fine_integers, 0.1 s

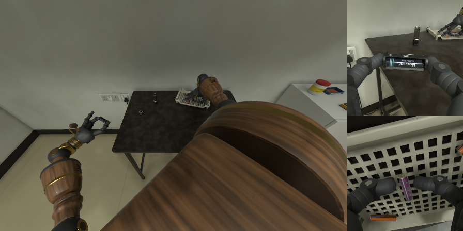R 504 -743 6, 11 -10 -99, 93 35 7, 20, tips 0 -20 129, 23 98 133, 0 18 130, -23 103 129. L 696 -85 150, 26 -97 0, -97 -26 -1, 49, tips 0 34 144, 23 -81 144, 0 -33 146, -23 -81 144. Camera 106 -56 671, 47 -48 -74, -71 -70 0
50394,-74328,571,17083,24555,-324,1981,0,-1982,12855,2303,9841,13295,0,1768,13044,-2303,10278,12898,69604,-8454,14983,13975,-10838,14031,4884,0,3373,14428,2303,-8128,14399,0,-3281,14609,-2303,-8128,14399

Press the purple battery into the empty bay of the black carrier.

50403,-74321,503,17081,24557,-312,2020,0,-2009,12901,2303,10241,12895,0,1839,13065,-2303,10282,12855,69614,-8456,14985,13976,-10838,14029,3382,0,775,13628,2303,-8091,14418,0,726,13099,-2303,-8091,14418
